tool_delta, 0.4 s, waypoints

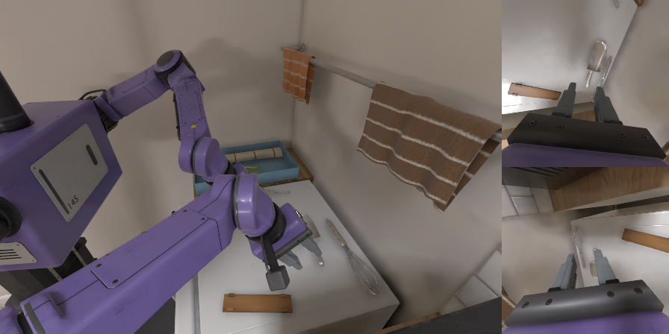R 95 397 273, 58 81 13, -78 59 -22, 36. L -2 422 439, 52 84 17, 78 -54 31, 36. Base. Camera 644, -1 57 82, 100 2 0

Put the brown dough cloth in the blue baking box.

R505488510541529530500 L487576518453474531500 B500500500
